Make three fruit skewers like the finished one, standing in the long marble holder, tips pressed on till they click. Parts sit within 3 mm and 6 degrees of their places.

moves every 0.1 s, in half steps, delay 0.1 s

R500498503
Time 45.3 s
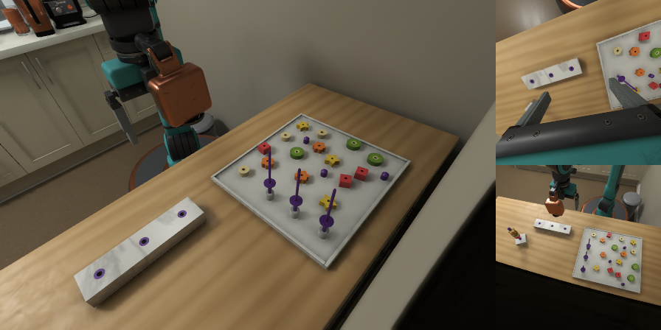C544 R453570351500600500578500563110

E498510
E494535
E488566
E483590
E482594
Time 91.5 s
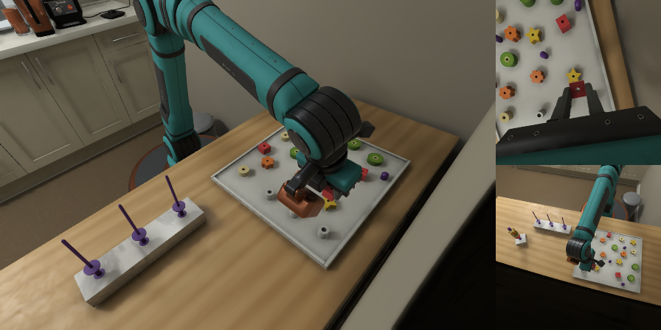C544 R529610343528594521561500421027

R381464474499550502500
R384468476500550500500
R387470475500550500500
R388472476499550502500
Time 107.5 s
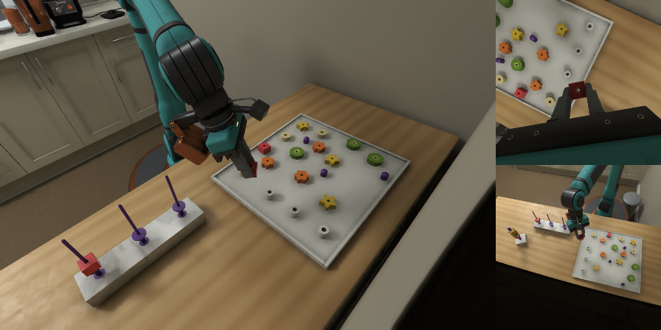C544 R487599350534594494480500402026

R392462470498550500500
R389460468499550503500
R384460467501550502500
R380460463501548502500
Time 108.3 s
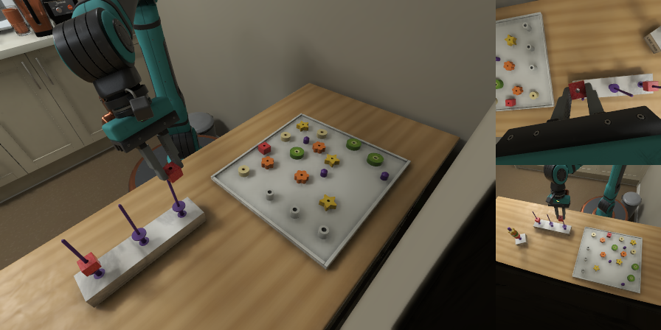C544 R449587338526594477433501426026

R448498486499510501500
R470504493
R486506497
hold
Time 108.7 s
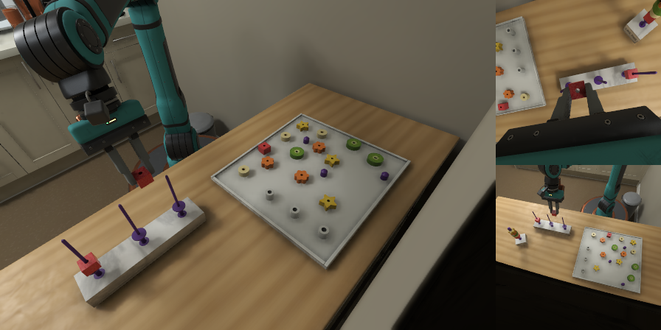C544 R440587335524594475428500431026

hold
hold
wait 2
R501496504
R503496506
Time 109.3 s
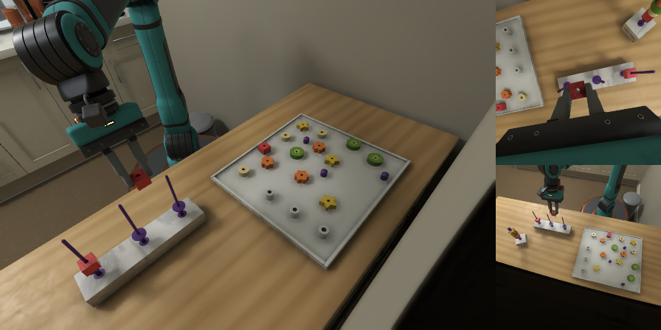C544 R440587335524594475428500431026

hold
hold
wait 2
R490498493
R480498483
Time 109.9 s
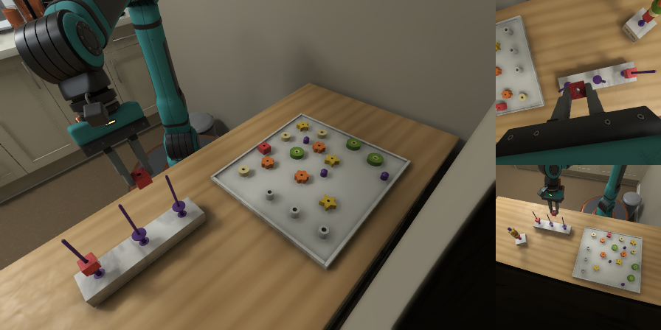C544 R440587336524594475428500431026

R466500470
R458500463
R457502461
R463504467
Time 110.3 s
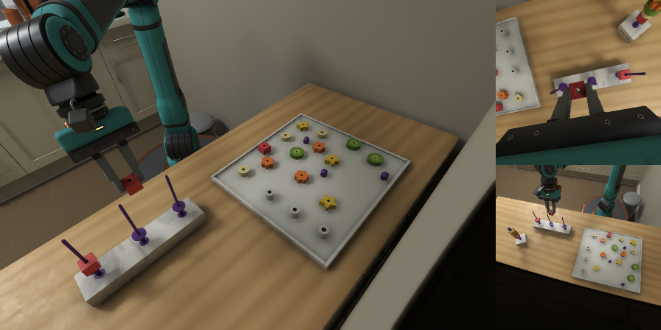C544 R435587330524594475428500431026

R474508478
R486512489
R494518497
R497522500
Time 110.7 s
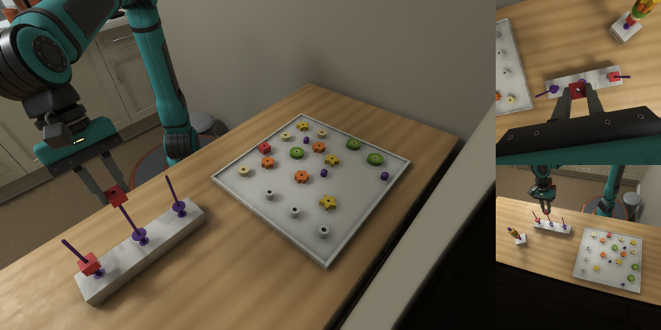C544 R431589326524594475428500431026

R499528501
R500536503
R500554503
R500570503
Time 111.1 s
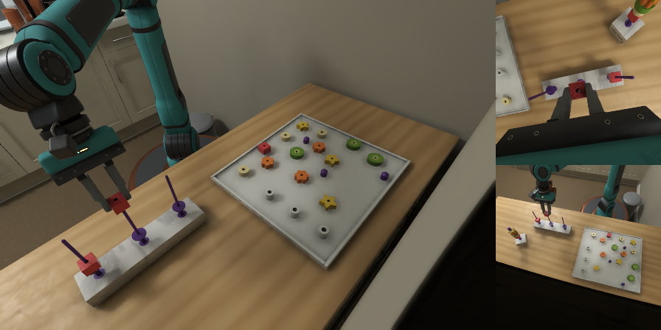C544 R430595326524594475428500431026

R500582503
R500586503
R501578504
R500564503
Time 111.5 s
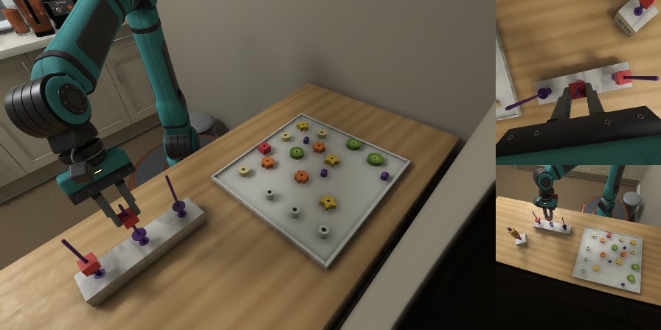C544 R430609326524594475428500431026

R500542503
R500526503
R500512503
hold
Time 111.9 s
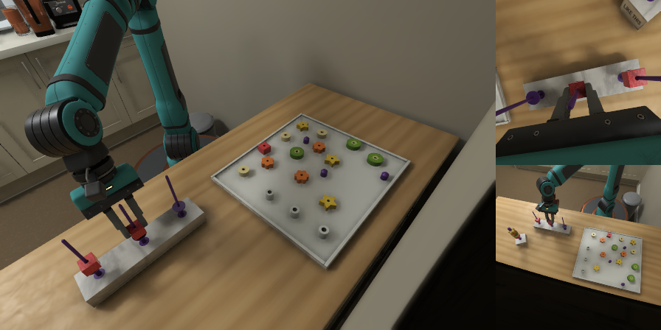C544 R430616326524594475428500431026

hold
hold
R500498503500500500513
hold
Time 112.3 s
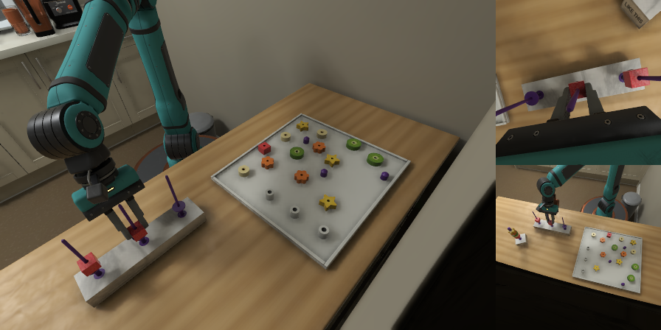C544 R430617326524594475428500431030

hold
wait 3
R499480504
R497460506
R494428509
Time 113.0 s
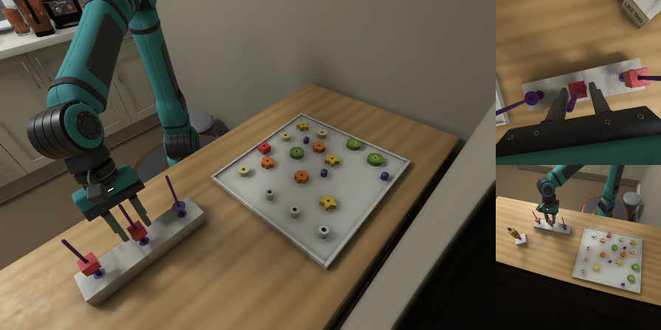C544 R430616326524594475428500431039

R495404511500498500500
R495380517500490500500
R502370524500482500500
R517384540500474500500
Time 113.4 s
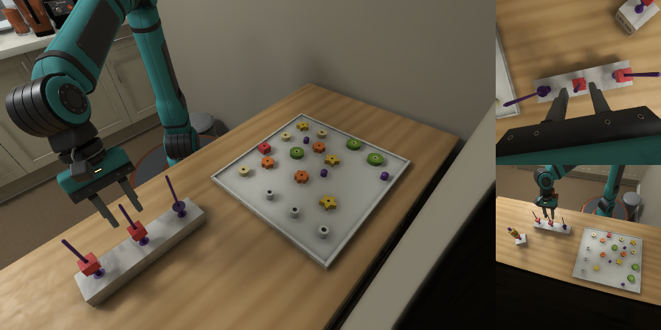C544 R429600328524594476430500429039

R538410558500468500500
R562450579500462500500
R580484593500456500500
R588512599500452500500
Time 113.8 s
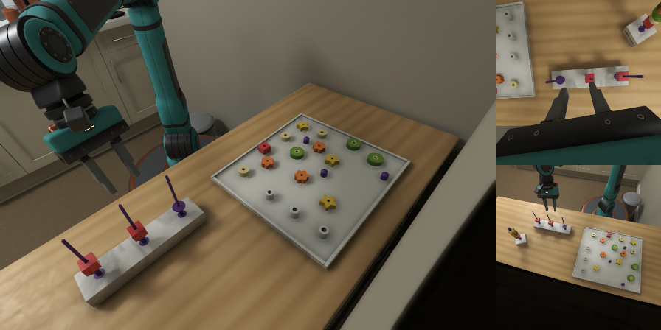C544 R436587337528594481444499417039

R590524599500450500500
R589532595502450499500
R587532593502448499500
R586532590502448499500
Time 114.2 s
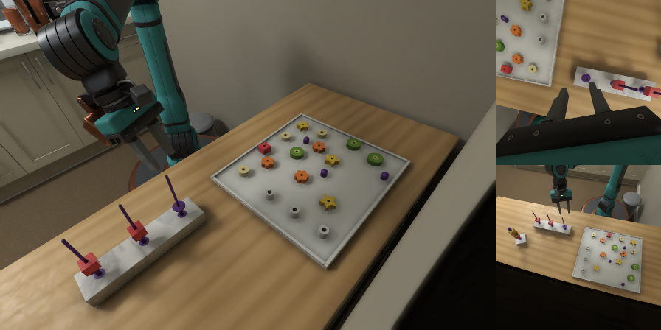C544 R451591353532594489470499405039

R584532591499448498500
R583532590500448498500
R584532590500448498500
R584532590502450500500
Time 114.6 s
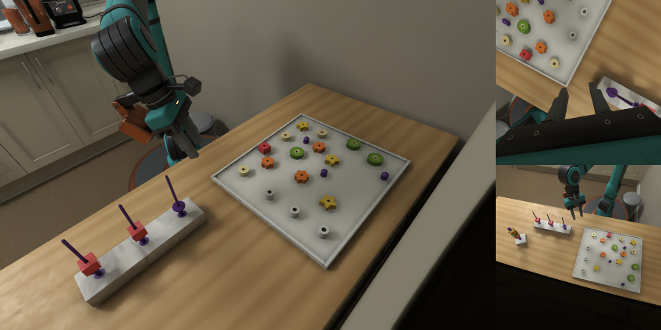C544 R465596368534594499499499400039

R586534592502450500500
R587536593502450498500
R589540596500448498500
R593546599500450498500
